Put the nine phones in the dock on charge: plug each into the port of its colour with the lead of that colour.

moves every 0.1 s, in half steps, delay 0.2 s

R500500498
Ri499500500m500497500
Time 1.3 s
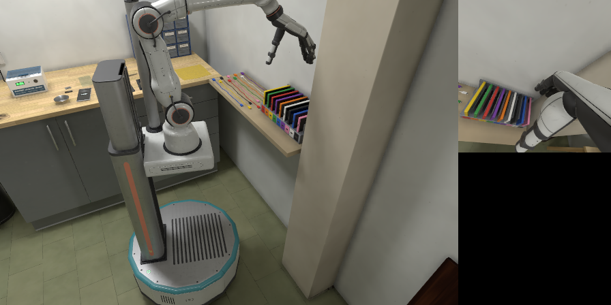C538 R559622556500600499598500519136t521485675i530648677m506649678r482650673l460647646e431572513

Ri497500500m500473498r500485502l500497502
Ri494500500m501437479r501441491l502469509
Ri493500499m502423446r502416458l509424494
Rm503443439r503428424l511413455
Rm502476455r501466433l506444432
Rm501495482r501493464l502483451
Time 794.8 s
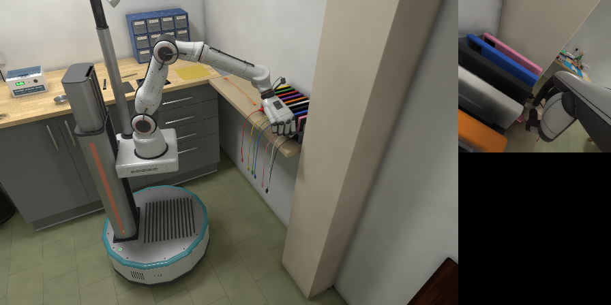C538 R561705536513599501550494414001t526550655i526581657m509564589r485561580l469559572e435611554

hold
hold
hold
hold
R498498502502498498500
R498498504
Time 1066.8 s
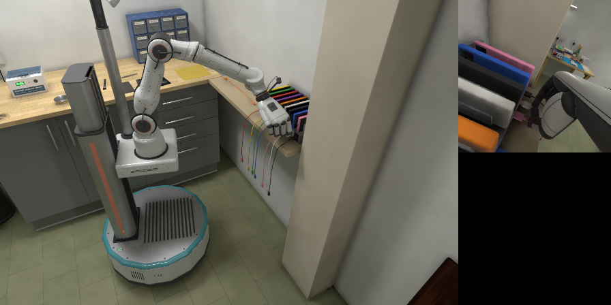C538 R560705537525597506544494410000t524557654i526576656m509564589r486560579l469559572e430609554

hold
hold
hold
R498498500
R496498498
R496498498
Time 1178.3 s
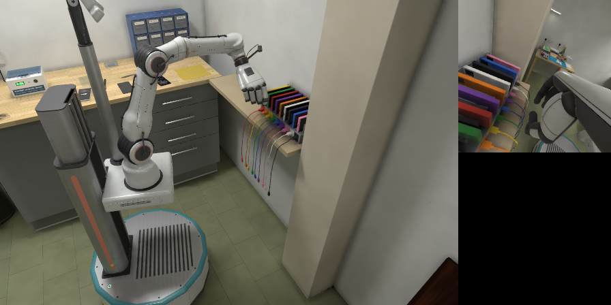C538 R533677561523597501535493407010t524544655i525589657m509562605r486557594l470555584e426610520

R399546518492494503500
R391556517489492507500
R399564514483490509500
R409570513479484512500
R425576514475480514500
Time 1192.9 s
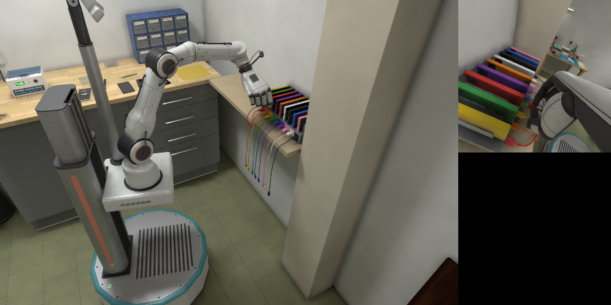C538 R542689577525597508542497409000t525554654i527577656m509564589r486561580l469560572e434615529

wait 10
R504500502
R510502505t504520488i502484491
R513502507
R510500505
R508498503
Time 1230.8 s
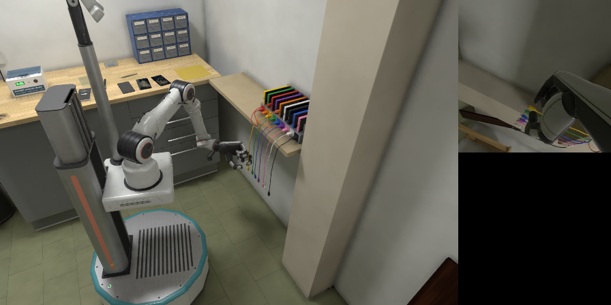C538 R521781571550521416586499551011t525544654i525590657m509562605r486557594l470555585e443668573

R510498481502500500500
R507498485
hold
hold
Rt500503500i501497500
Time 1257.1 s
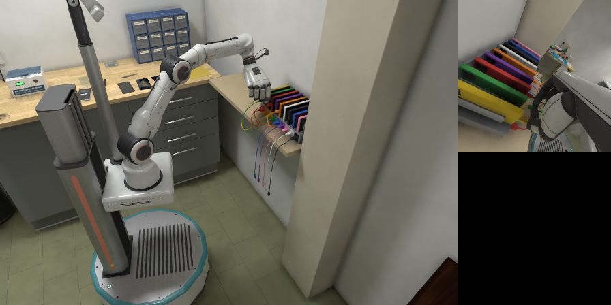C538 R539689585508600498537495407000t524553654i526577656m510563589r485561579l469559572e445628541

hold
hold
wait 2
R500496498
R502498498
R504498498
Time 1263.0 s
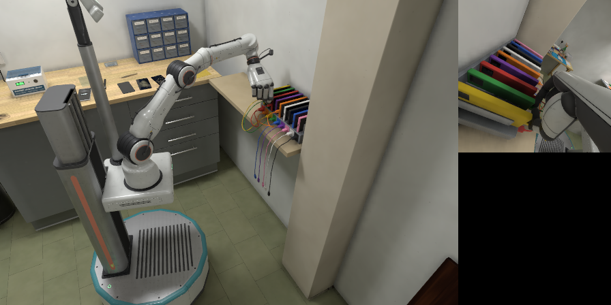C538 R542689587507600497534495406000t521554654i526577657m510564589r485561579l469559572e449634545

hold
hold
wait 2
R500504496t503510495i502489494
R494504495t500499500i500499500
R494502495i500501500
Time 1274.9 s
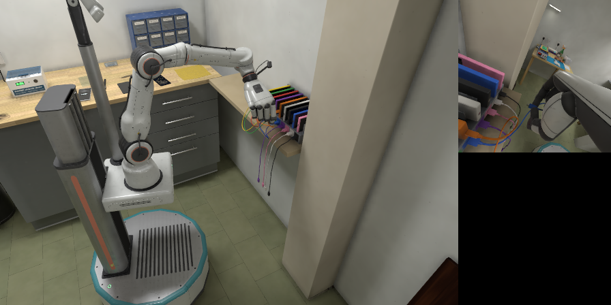C538 R544684533519598499534492406000t524554653i526576656m509564589r485560580l469559573e428609513

R547520506
R526512502500500498500
R512508501
R504504500
hold
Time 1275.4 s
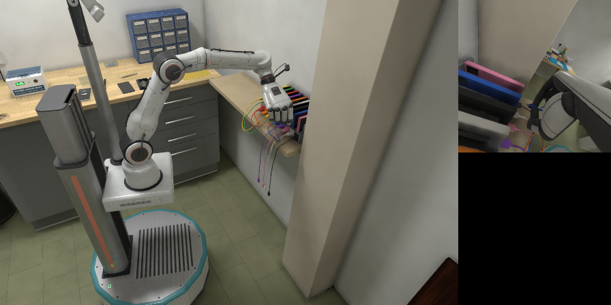C538 R560689535518598497532492406000t524554653i526576656m509564589r485560580l469559573e442616519

hold
hold
hold
R500498498
hold
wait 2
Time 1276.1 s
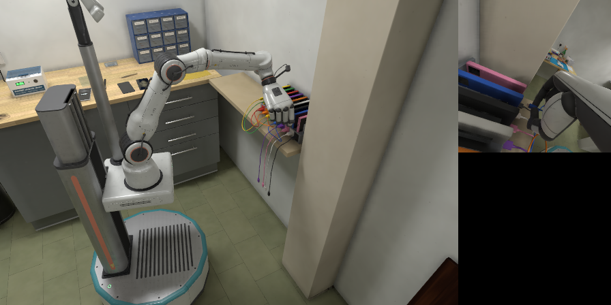C538 R561689535518598497532491406000t524554653i526576656m509564589r485560580l469559573e443617519

R504502502498498498500
R511506507496498498500
R515508509496498498500
R515508507496500498500
R506502503496500498500
R500500502
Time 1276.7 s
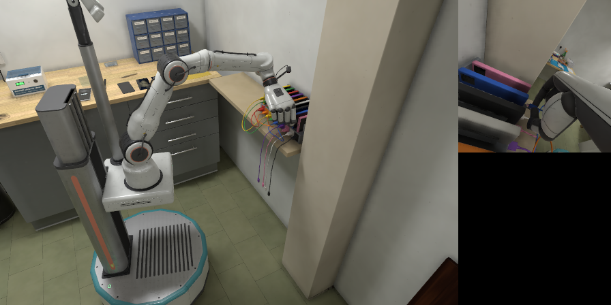C538 R564691537519598495533489406000t524554653i526576656m509564589r485560580l469559573e445618521

hold
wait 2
R500498498
R502496500
R502496502
hold
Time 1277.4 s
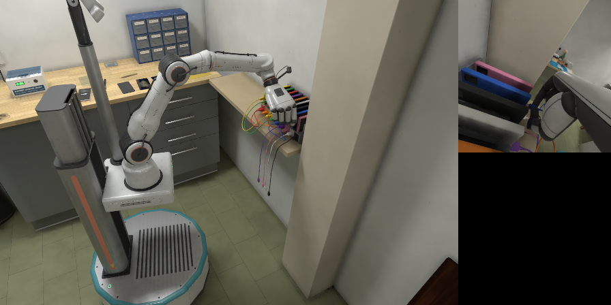C538 R564691537520598493533487407000t524554653i526576656m509564589r485560580l469559573e446619522

R500498500
hold
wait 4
R500500498
hold
hold
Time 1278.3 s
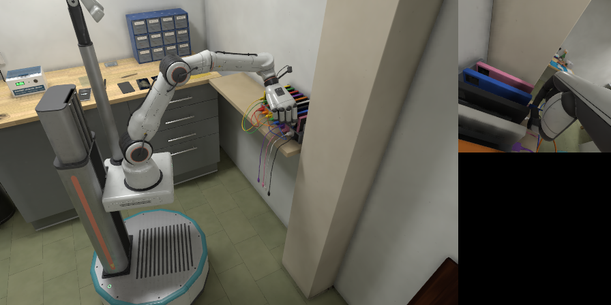C538 R565691538520598493533487407000t524554653i526576656m509564589r485560580l469559573e447620522

R500498500
hold
hold
Rt505518491r500501499l500500499
hold
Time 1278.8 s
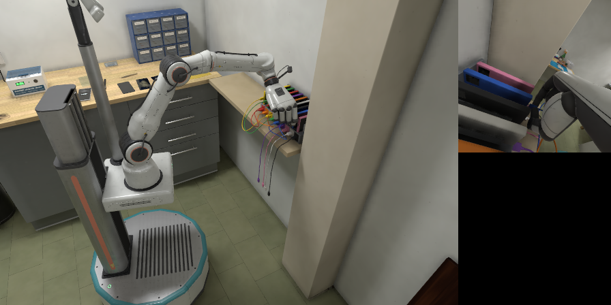C538 R565691538520598494533487407000t524554653i526576656m509564589r485560580l469559573e447620522

hold
hold
R502498500
R504498500
R504498500
R504498500
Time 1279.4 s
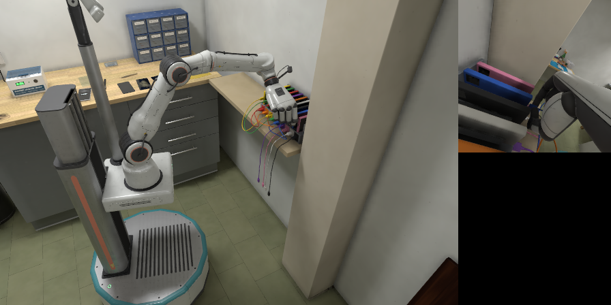C538 R565691538520598494533487407000t524554653i526576656m509564589r486561579l468559572e447620523

hold
hold
hold
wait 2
R504498502
hold
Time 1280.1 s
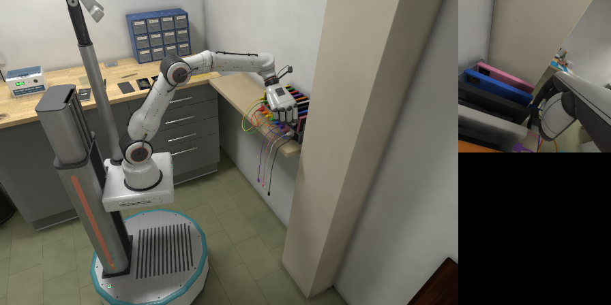C538 R566691538520598494533487407000t524554653i526576656m509564589r486561579l468559572e447620523

R506498502
R506498502
hold
hold
hold
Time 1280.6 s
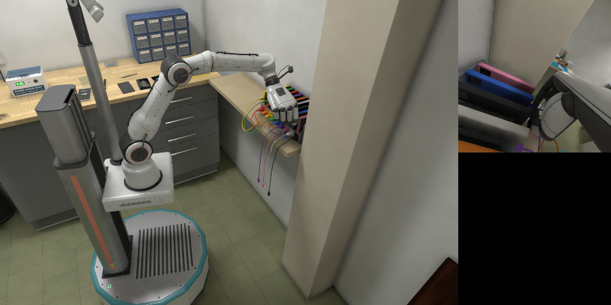C538 R566691538520598494533487407000t524554653i526576656m509564589r486561579l468559572e448621523

hold
hold
R504498502
R506498502
R506498502
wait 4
R500498500t503509496i502491495
R496498496t500499500i500499500
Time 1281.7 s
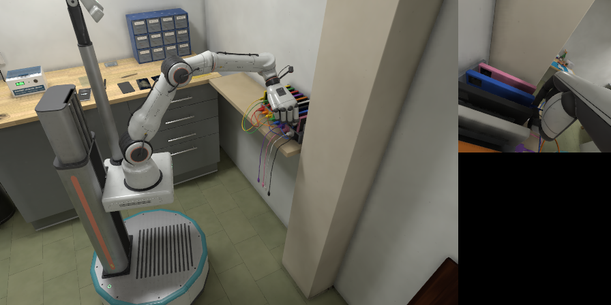C538 R567691539520598494533487406000t523554653i526576656m509564589r486561579l468559572e448621523

R496496496i500501500
Rt500499500i500501500
R496494498t500499499i500502499
R496492498t500498499i500502499
R496486496t500493500i499508499m500499506r500498505l501498504
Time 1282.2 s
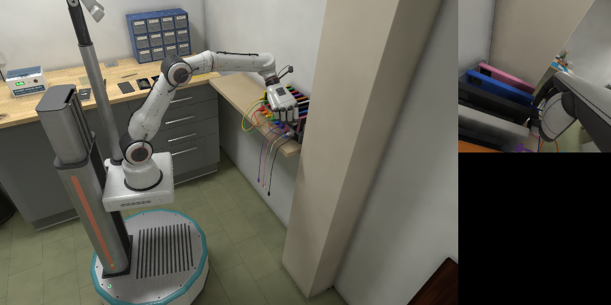C538 R566691538520598493533487407000t523552654i526578656m509564589r486561579l468559572e448621523

R496482496t501494501i499508500m500499508
R494484497t501497501i499506501m500499508r500498510l501497508
R492488495t501501501m500500509r500498507l500499505
R483484493502500500500i500500501m500500503r500500505l501499504
R473478490t500498500i499502500m500500503r500500503l501500502
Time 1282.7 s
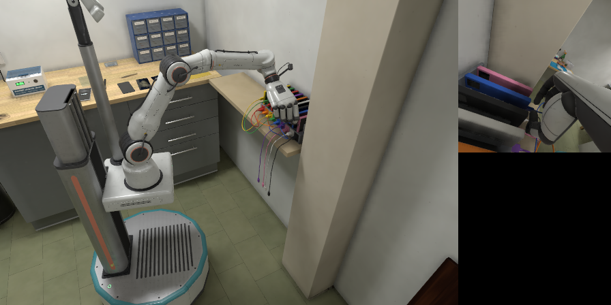C538 R565688538520598493533487407008t524546654i525587656m509562597r486558587l469556578e447620522

R453474486502498498500t500497500i500502500m499500503r500500503l501500502
R432478483504498498500l500500502
R410484481504498498500i500501500m500500503r500499502l500500503
R396498478502496500500m500500502
R384516479500494502500l501500502
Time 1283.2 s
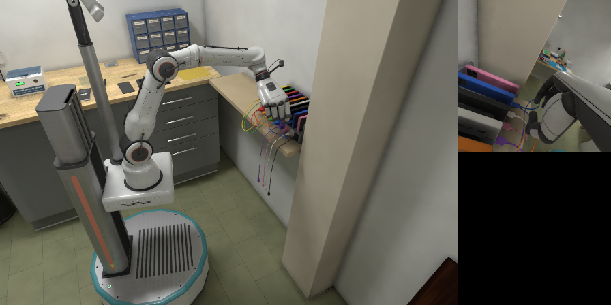C538 R553683535522598496534489407010t524544654i525589657m509562603r486558592l469556582e437613517

R378532482496494504500r500500501
R382550486491490507500m500500501
R395562491483486509500
R411574495475482512500
R428582502469478515500
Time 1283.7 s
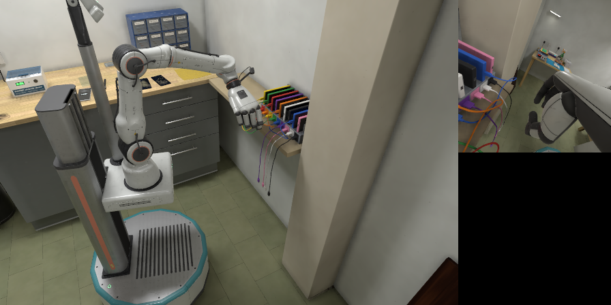C538 R523691530521598494542486410011t524544654i525590657m509562605r486557594l470556585e412604505

R448590508465472517500
R465590511461470519500
R473596514458466522500
R481596518456464522500
R487594517455464520500
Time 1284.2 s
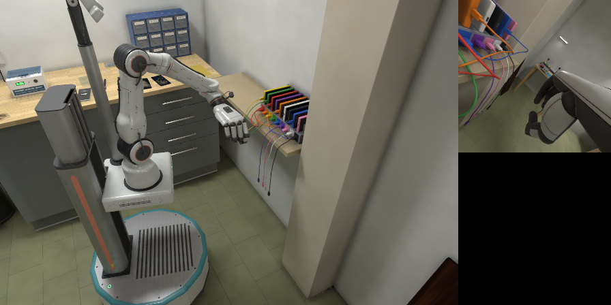C538 R507714530514593467565466432011t524544654i525590657m509562605r486557594l470556585e413605509

R489596517455464520500
R495596516455464520500
R503594514455464520500
R509586513459466517500
R513574511465468517500
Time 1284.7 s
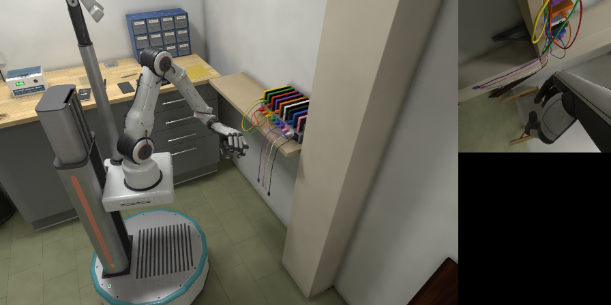C538 R505739533515573433588459475011t524544654i525590657m509562605r486557594l470556585e428615533

R517560509471474514500
R518546505479480510500
R514530503487486507500
R508518501492490505500
hold
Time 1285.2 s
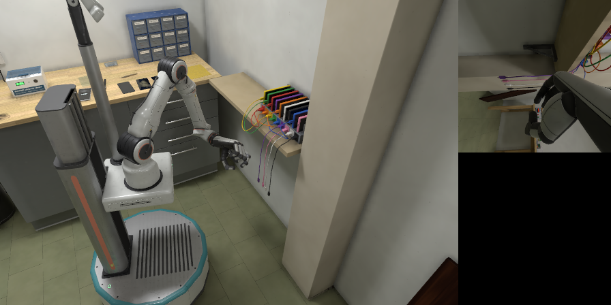C538 R509755535525552419595468509011t524544654i525590657m509562605r486557594l470556585e439631551

hold
hold
hold
hold
R506508503496496500500
R515520509490492503500
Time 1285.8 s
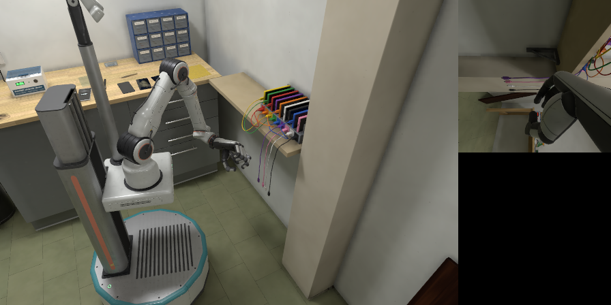C538 R510757536527551418595470512011t524544654i525590657m509562605r486557594l470556585e440633552

R525538516483486507500
R538552525477480510500
R549568532469474513500
R555576536465472515500
R551572532469472515500
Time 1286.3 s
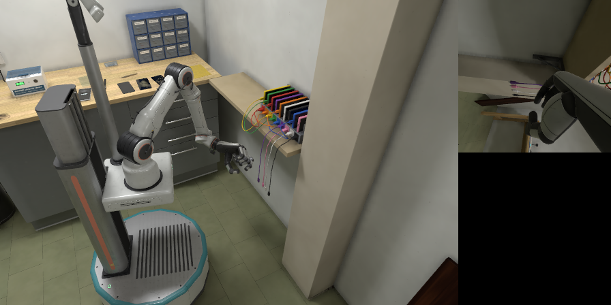C538 R516764539533542415594477525011t524544654i525590657m509562605r486557594l470556585e445642557

R542560527473474512500
R530542518483480509500
R519526512490488505500
R508510505496492502500
hold
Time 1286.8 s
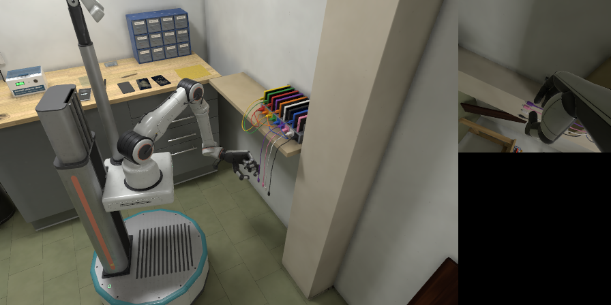C538 R529780548547522415588498548011t524544654i525590657m509562605r486557594l470556585e454663564

hold
hold
R500498500
hold
hold
hold
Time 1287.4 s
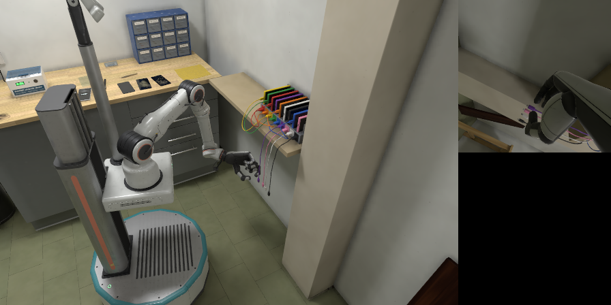C538 R530782549550521416586500551011t524544654i525590657m509562605r486557594l470556585e454664564

R506496496500500502500
R514496495498500504500
R521494492497502506500
R525492488497502508500
R523492482498500506500
R518496478
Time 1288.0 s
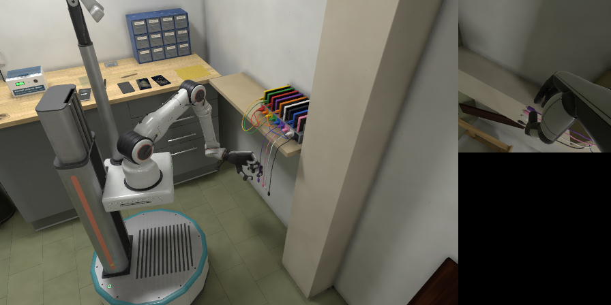C538 R534781548548521415587504550011t524544654i525590657m509562605r486557594l470556585e456663562

R510498481
R505498488
R501498492500500500500
hold
hold
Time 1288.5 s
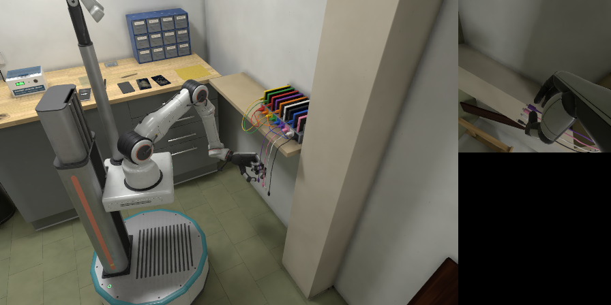C538 R538781544548521415586506550011t524544654i525590657m509562605r486557594l470556585e459662558

Rt500503500i500497500
Rt500505500i500495500
Ri500495500
Rt500503500i501495500
Rt500502500i501494499
Rt500502500
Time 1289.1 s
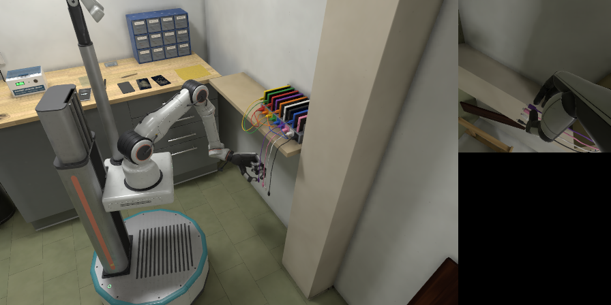C538 R538781544548521415586506550004t524548654i525586657m509562605r486557594l470556585e459662558

Rt500503500i500495500
Rt500503500i500495500
Rt500504500
Rt500504500i501495500
Rt501503498i501496498m500500499r500500498l500500499
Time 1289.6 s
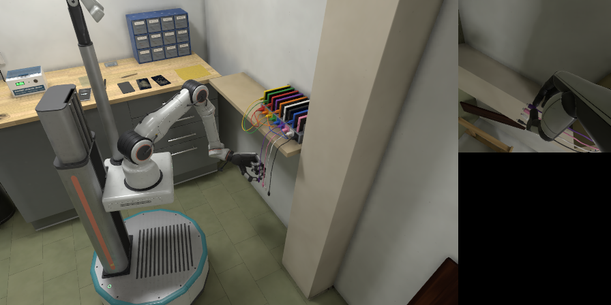C538 R538781544548521415586506550000t524551655i526579657m509562605r486557594l470556585e459662558

Rt502508495i502491494m500500495r500500496l500500496
Rt502512493i502488492r500500496l501500496
Rm500500495r500500496l501501496
Rt501512495i502488494m500500496r500500496l501501496
Rm500500496r500500496
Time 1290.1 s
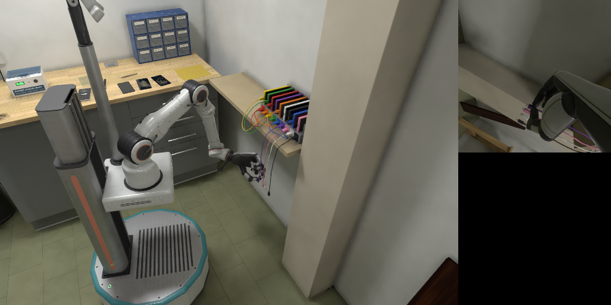C538 R538781544548521415586506550000t524553654i526577656m509562601r486557590l470556581e459662558

Rm500500496r500501496l500501497
Rt502512494m500500496r500501496l500501497
R498498498m500500496r500501496l500501497
R492494497m500500496r500501496l500501497
R483488493504502500500m500501496l500501497
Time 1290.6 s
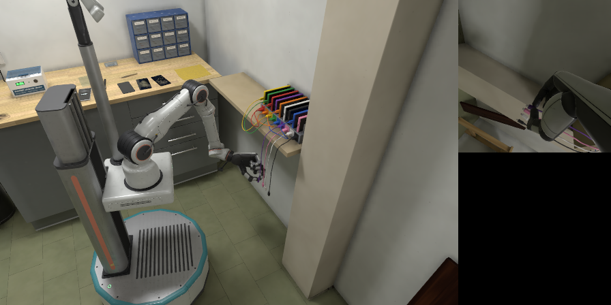C538 R538781544548521415586506550000t524553654i526577657m509562594r486558584l470558576e459662558

R471478486508506497500r499502498
R458470479512510495500
R446458476515514493500m500501499r499502499
R440448475519518490500
R438436473527524486500
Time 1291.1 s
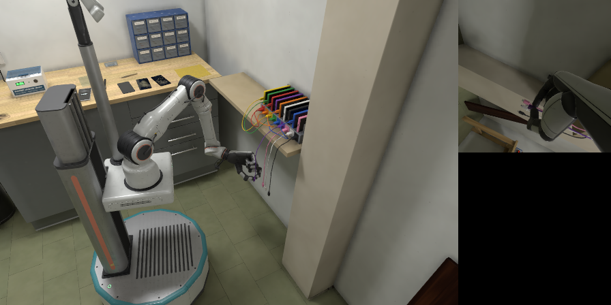C538 R530776540544526414589501546000t524553654i526577657m509563590r486559580l469559573e456656558

R438426473533530483500
R444422476537534483500
R452418480539538483500
R461416485543540480500
R465414489544542478500
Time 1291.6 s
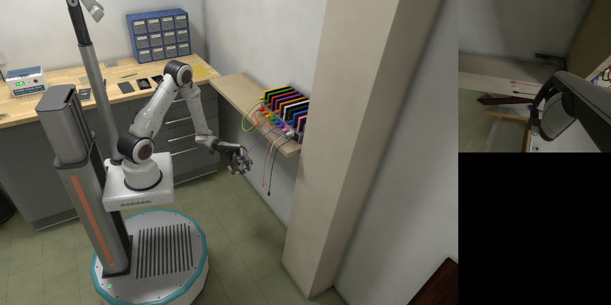C538 R514759533529547417595478521000t524553654i526577657m509564589r486560580l469559573e444636552

R473410492544542478500
R479408494545540480500
R486404497545540480500
R492400501545542480500
R498400504545542480500
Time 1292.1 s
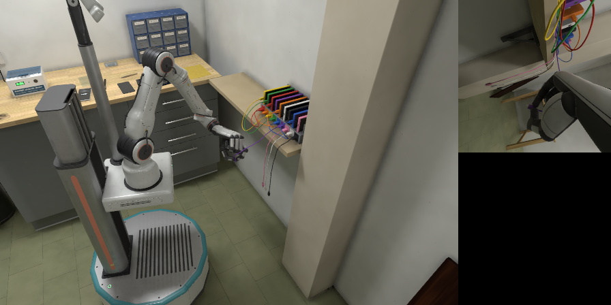C538 R505737532514576437589462474000t524553654i526577657m509564589r486560580l469559573e430616534

R502402506545540480500
R505400508544540478500
R509400509543538480500
R519404516541534483500
R534408523537532483500
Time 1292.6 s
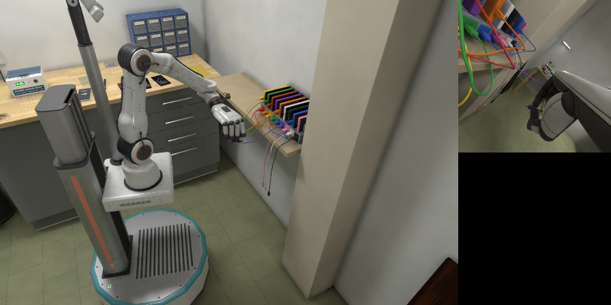C538 R505712536512595470564469429000t524553654i526577657m509564589r486560580l469559573e415606513

R551414532529528488500
R566422541523522492500
R580436552518516499500
R591452561514510505500
R594472565511506509500
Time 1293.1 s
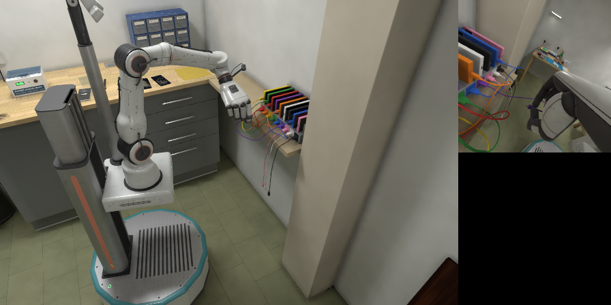C538 R518689546518598495540488409000t524553654i526577657m509564589r486560580l469559573e413605509

R587488563507504511500
R573504556505502514500
R560514547503498514500
R545516534503498510500
R530514524502498506500
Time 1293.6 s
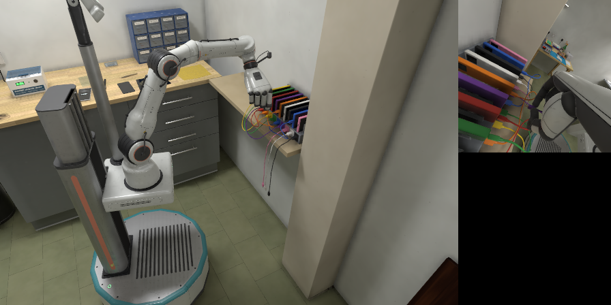C538 R539685564506600501535499406000t524553654i526577657m509564589r486560580l469559573e436616526

R515508513
R506506505
R502502500t503513494r500501499
hold
hold
